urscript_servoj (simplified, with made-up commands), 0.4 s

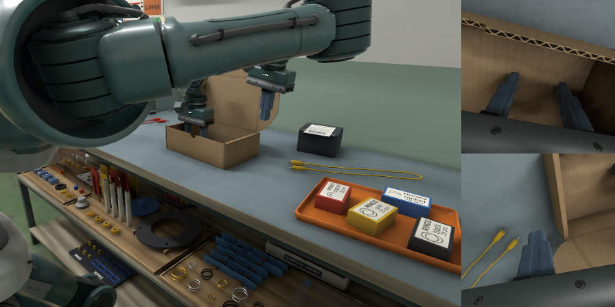R joints 105 36 -98 86 -77 83 -131, 527 -159 144, 7 12 -99, 0 99 12, 0. L joints 102 17 -118 85 105 -67 63, 494 63 15, 1 0 -100, -1 100 0, 50. Torso joints 321. Base. Camera -111 -560 307, 73 59 -34, 64 -77 4
right: servoj([1.8262, 0.6368, -1.7189, 1.5070, -1.3394, 1.4540, -2.2842])
right: rq_move(255)
left: servoj([1.7867, 0.2915, -2.0568, 1.4801, 1.8291, -1.1758, 1.0936])
left: rq_move(139)
set_torso([0.321])
set_base([0.000, 0.000, 0.0000])

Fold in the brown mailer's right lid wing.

right: servoj([1.7799, 0.4877, -1.6844, 1.0282, -1.2817, 1.5319, -2.5968])
left: servoj([1.7644, 0.2854, -2.0673, 1.4695, 1.8185, -1.1577, 1.0924])
set_torso([0.319])
set_base([0.000, 0.000, -0.0007])
